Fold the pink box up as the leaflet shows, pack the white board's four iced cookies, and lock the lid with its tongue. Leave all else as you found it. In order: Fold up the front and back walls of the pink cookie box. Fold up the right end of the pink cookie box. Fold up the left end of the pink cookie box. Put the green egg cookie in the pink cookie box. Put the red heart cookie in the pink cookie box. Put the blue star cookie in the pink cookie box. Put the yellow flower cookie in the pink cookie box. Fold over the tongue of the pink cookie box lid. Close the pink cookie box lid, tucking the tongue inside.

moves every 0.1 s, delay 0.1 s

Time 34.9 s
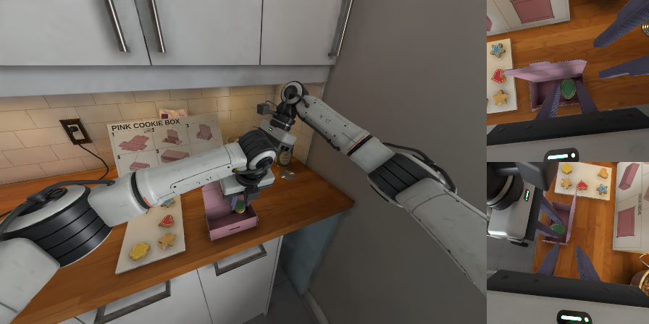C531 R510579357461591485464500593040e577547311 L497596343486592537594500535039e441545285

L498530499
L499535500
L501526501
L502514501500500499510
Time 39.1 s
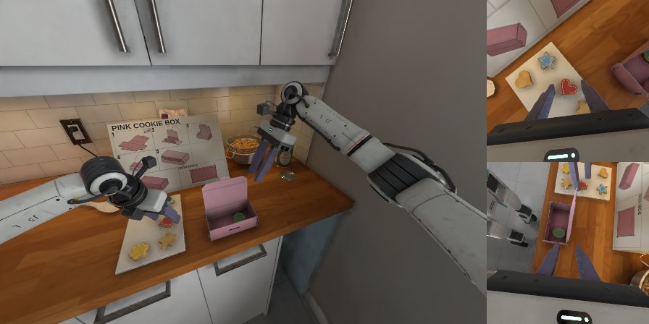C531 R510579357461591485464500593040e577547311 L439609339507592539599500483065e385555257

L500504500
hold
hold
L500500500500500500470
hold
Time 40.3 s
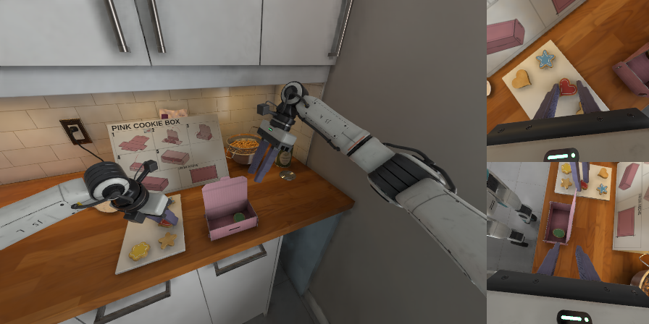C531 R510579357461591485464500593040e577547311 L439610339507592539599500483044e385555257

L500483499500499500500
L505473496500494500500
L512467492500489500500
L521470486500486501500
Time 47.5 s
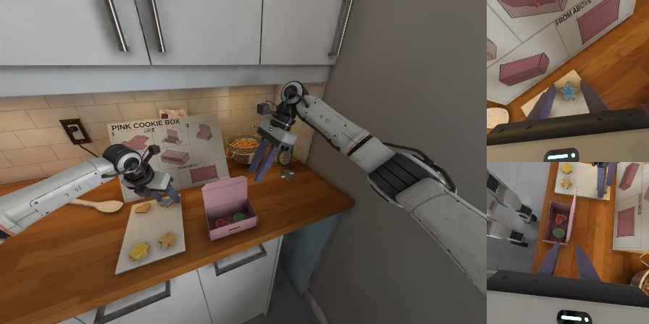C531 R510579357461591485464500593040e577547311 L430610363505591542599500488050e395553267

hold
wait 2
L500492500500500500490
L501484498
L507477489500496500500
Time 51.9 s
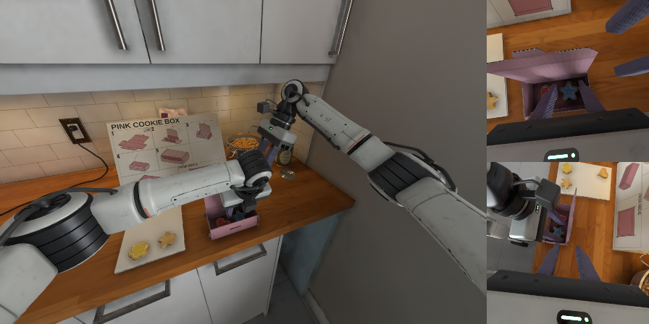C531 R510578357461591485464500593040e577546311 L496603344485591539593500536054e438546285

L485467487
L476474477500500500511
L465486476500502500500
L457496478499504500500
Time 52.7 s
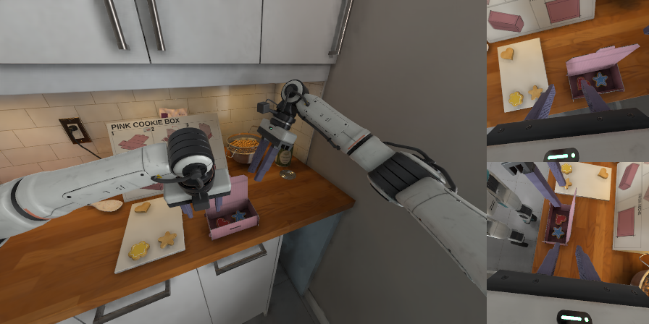C531 R510578357460591485464500593040e577546311 L470590330489591540596499529065e409542277

L453507480498506501500
L454509480498506501500
L454510480498505500500
L456510481498505500500
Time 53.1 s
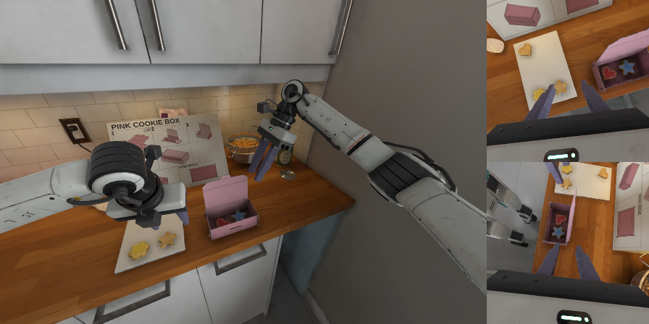C531 R510578357460591485464500593040e577546311 L447593320492592539598500519065e384546258

L462509483498506500500
L469507486499506500500
L478505490499504500500
L486503494499503500500
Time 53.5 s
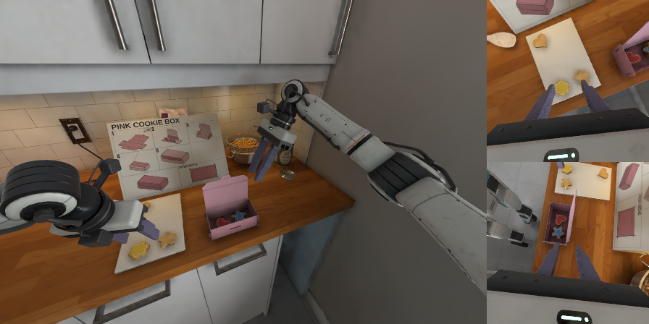C531 R510578357460591485464500593040e577546311 L433596314496592538599500511065e375547245

L493502498
hold
L500500500
hold
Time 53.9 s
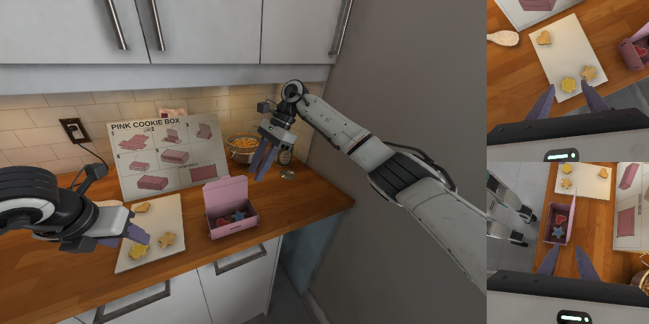C531 R510578357461591485464500593040e577546311 L429597312497593537600500508065e373547241

L500502501500500500493
L499513505
L498524508
L498525507
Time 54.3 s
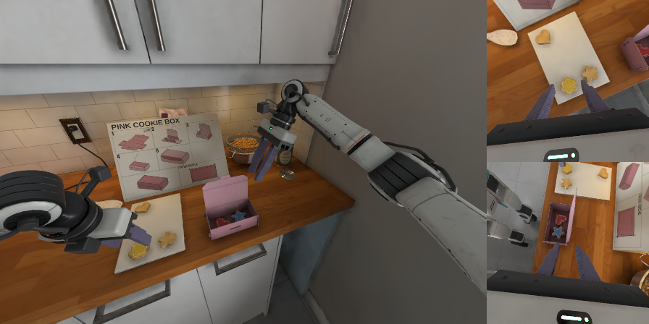C531 R510578357461591485464500593040e577546311 L429601314497593537600500508063e373549241

L499520503
L500513500
L500508500e500498499
Le500499499
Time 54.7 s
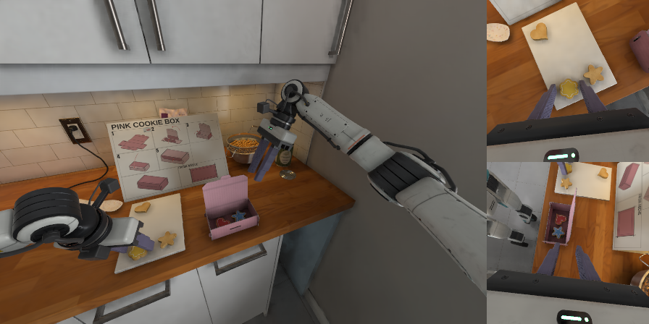C531 R510578357461591485464500593040e577546311 L428610315497593537600500508058e374552241

hold
hold
L500500500500500500480
hold
hold
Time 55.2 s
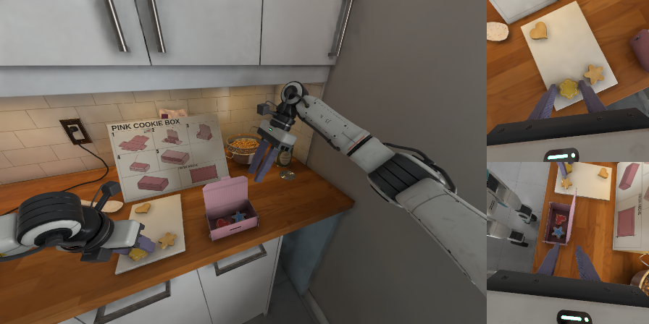C531 R510579357461591485464500593040e577547311 L428610315497593537600500508058e374553240

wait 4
L500500500500500500490
hold
hold
L500492500
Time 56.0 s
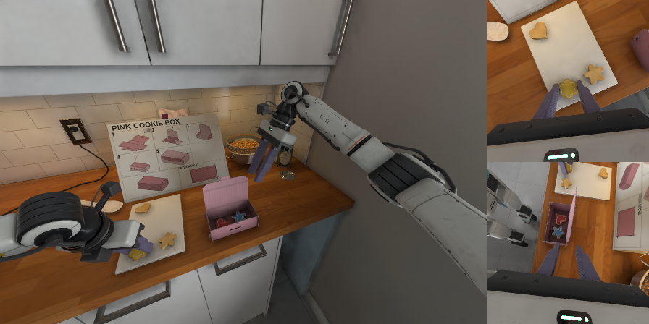C531 R510579357461591485464500593040e577547311 L428610315497593537600500508045e374553240

L501484500500499500500
L510476503500497500500
L521472507500494500500
L533473511500492501500
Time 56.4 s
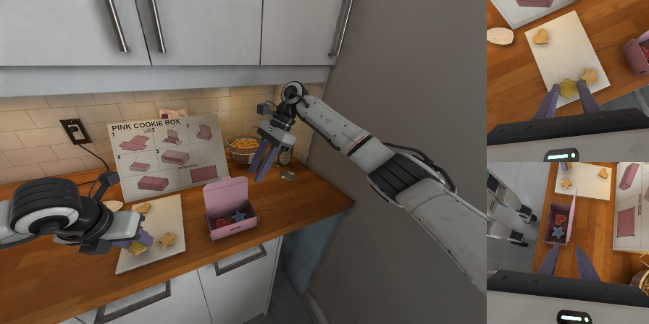C531 R510579357461591485464500593040e577547311 L433601316495593537599500513045e377550247

L542479514500492501500e531489546
L546484516500492500500
L548489517500493499500
L548493518500493500500
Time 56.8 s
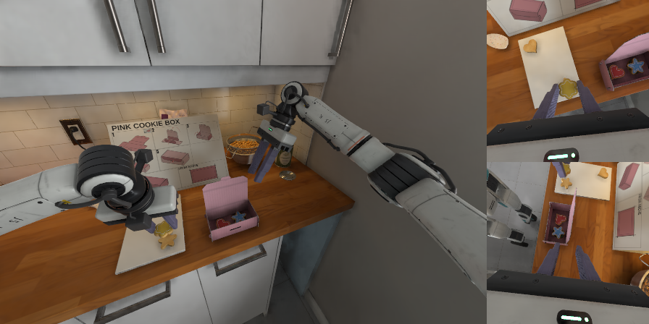C531 R510579357461591485464500593040e577547311 L450594322491593536597500524045e388547262

L547496520501493500500
L547500522501493500500
L544504523501494500500
L537507520501497499500
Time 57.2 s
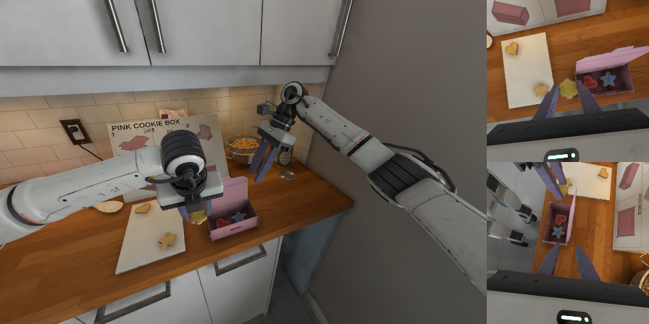C531 R510579357461591485464500593040e577547311 L471593331486593534594501534045e409545277

L529509516501499499500
L520508511
L513506507
L506503503
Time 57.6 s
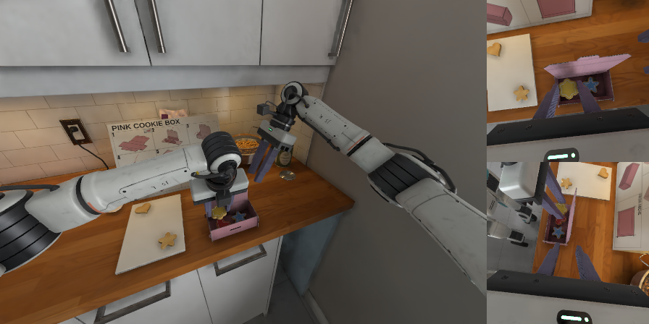C531 R510579357461591485464500593040e577547311 L482596337486593535593500537045e424545283

L501501501
hold
hold
L500508500
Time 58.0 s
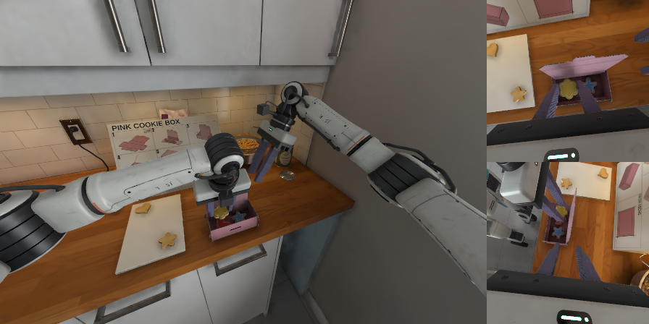C531 R510579357461591485464500593040e577547311 L483597338486593535593500536045e425546283

L500518500
L499526500
L499528500
L500521500
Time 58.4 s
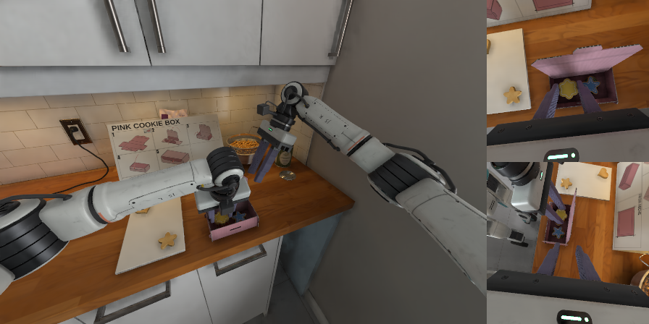C531 R510579357461591485464500593040e577547311 L483607338486593535593500536045e424551282

L500511500500500500510
L500504500500500500505
hold
hold
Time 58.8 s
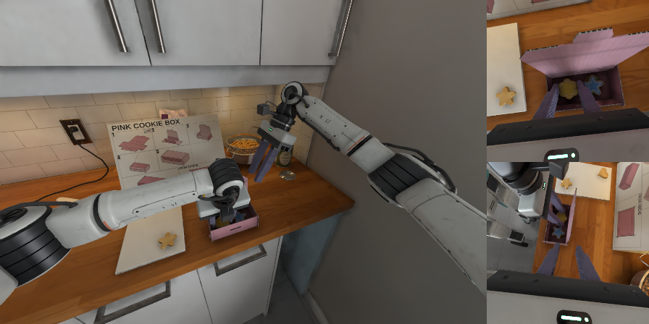C531 R510579357461591485464500593040e577547311 L483610338486593535593500536045e424552282

hold
hold
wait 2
R495500498 L501491500
R488500494 L501481501
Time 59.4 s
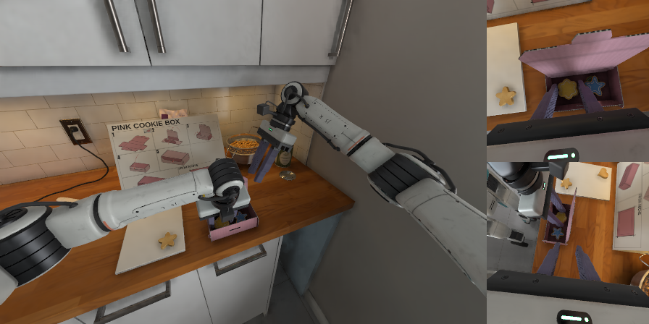C531 R509579357461591485464500593040e577547311 L483610338486593535593500536050e424551282

R478501490 L503470501
R472502489 L503463501
R476502491 L498459499
R484501493500501500460 L491457498499500500540
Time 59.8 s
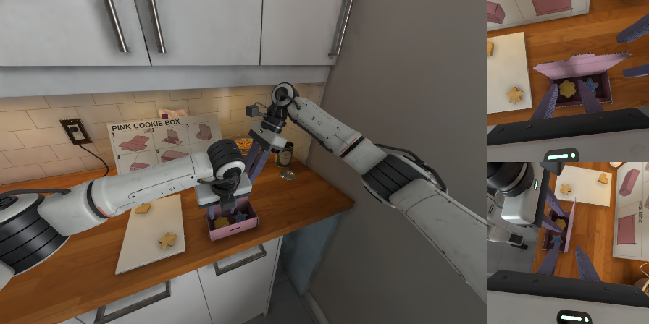C531 R500580353461591485464500593040e572548312 L484596338486593535593500536050e425544283

R492500497 L487457497499500500540e491467497
L487458497499500500540e489460494
L486461504499501499540e491463493
L486466512499501499537e497474495
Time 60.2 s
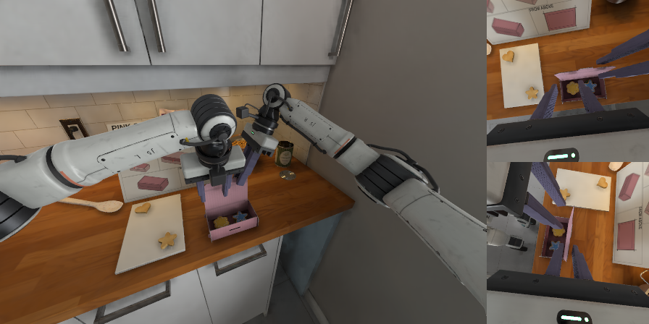C531 R497579352461591486465500594002e572548312 L478576337487593534593500536073e421528281

L487479519499500500500
L490492522499500500500
L492500520499500500500
L494502514
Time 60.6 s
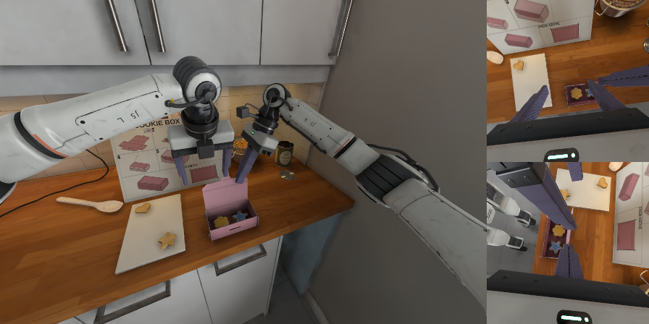C531 R497579352461591486465500594001e572548312 L473569345488594532594500535099e423525281

L498502507
hold
hold
L499500500
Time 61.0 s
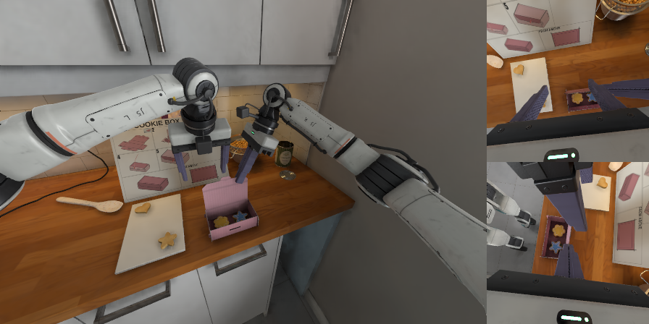C531 R497579352461591486465500594001e572548312 L472569348488594532594500535099e424525281

L499501500
L501507500
L502512498
L504509493
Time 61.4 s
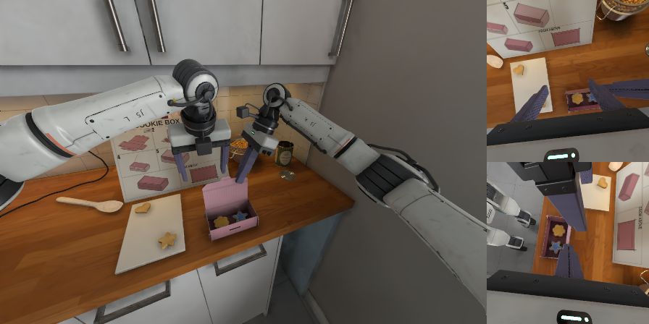C531 R497579352461591486465500594001e572548312 L472570348488594532594500535099e423526281

L506504487
R500500499 L507505482
L508508480
L505509486499500500500
